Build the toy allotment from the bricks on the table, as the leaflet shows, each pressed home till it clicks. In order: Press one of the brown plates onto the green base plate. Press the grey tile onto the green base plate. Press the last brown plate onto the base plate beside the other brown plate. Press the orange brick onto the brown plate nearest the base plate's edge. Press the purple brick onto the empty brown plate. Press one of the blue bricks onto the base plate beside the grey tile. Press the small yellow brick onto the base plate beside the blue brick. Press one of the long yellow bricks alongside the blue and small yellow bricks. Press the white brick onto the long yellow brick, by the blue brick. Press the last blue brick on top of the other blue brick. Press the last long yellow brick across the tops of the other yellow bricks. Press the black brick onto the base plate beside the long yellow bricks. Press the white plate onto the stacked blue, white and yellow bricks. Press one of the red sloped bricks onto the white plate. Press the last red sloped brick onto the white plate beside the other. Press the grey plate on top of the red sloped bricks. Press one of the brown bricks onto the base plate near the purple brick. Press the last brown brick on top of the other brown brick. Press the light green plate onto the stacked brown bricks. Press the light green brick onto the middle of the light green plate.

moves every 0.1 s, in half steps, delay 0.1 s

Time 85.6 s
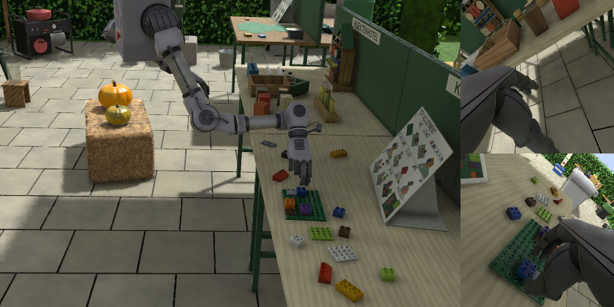C524 R569688629502600499510499400039t515520624i523574626m505573625r489541564l473538558e483648654 L463697874500600500405500469096t515512623i526395624m505394625r484394622l460398603e367615852

R512500560501462502500
R512502560500460500500
R509502559500462500500
R509500559500462500500
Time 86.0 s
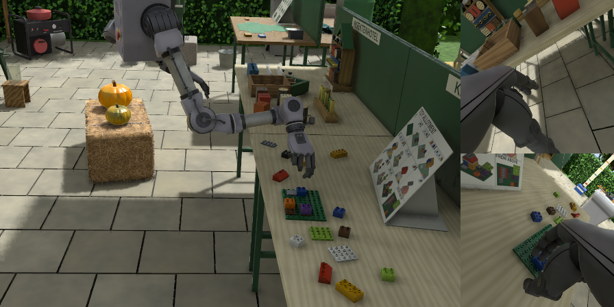C524 R571687642501600499536499407039t515520624i523574626m505573625r489540566l473538559e480651659 L463697874500600500405500469096t515512623i526395624m505394625r484394622l460398603e367615852

R512500560502462499500
R511500558502462499500
R511500558500462500500
R510500561500462500500
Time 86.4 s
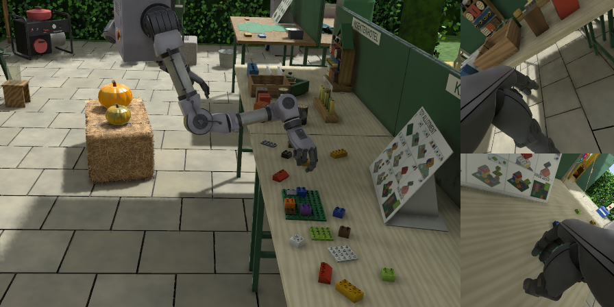C524 R573687654501600500560499420039t515520624i523574626m505573625r489540566l473538559e477654665 L463697874500600500405500469096t515512623i526395624m505394625r484394622l460398603e367615852

R513500562500462500500
R512500560501462502500
R511500558501462502500
R511500558500462500500
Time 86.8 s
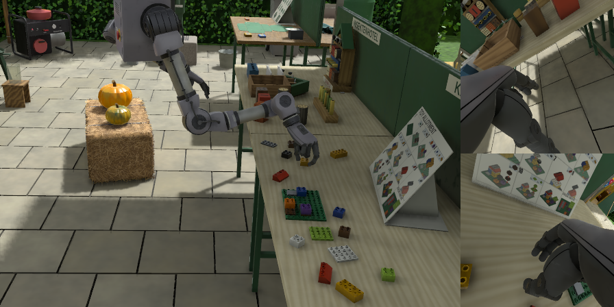C524 R576687667501600500579499439039t515520624i523574626m505573625r489540566l473538559e476656671 L463697874500600500405500469096t515512623i526395624m505394625r484394622l460398603e367615852

R509502559502462499500
R510500561500462500500
R511500558500462500500
R511500554500464500500
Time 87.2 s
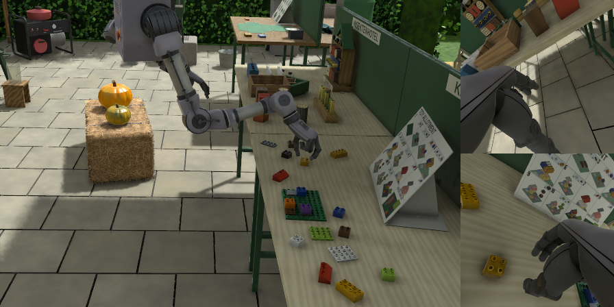C524 R577687677500600500592500460039t515520624i523574626m505573625r489540566l473538559e476656677 L463697874500600500405500469096t515512623i526395624m505394625r484394622l460398603e367615852

R509502548502468499500
R506510536500476500500
R504518524500486500500
R503516512500494500500
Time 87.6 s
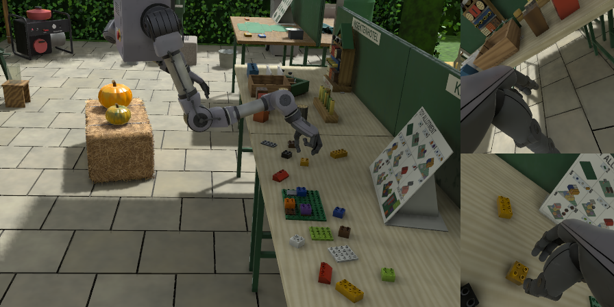C524 R580688689500600500599500485039t515520624i523574626m505573625r489540566l473538559e476656681 L463697874500600500405500469096t515512623i526395624m505394625r484394622l460398603e367615852

R502512504
hold
R499502498
hold
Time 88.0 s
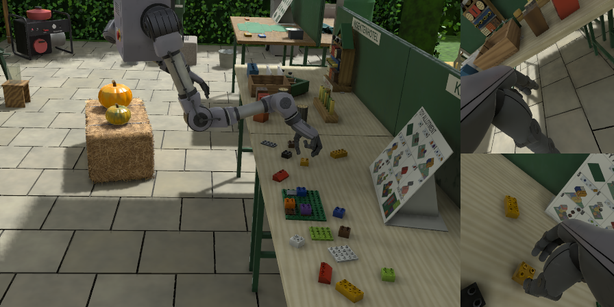C524 R580691690500600500599500488039t515520624i523574626m505573625r489540566l473538559e476656682 L463697874500600500405500469096t515512623i526395624m505394625r484394622l460398603e367615852

hold
R500506500500498500500
R499514498
R499524498
R499528498501498502500
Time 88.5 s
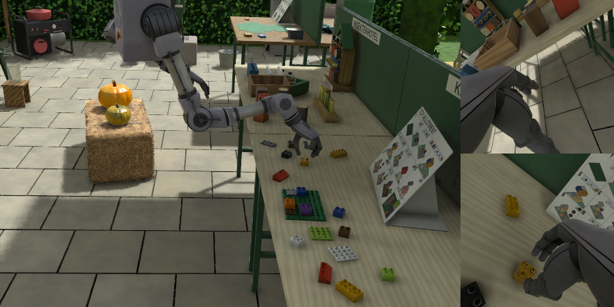C524 R580692690500600500599500489039t515520624i523574626m505573625r489540566l473538559e476656682 L463697874500600500405500469096t515512623i526395624m505394625r484394622l460398603e367615852

R500526500
R500522500t500501500i500498500m500499500
R500516500t500504500i499494500m500496500
R500510500
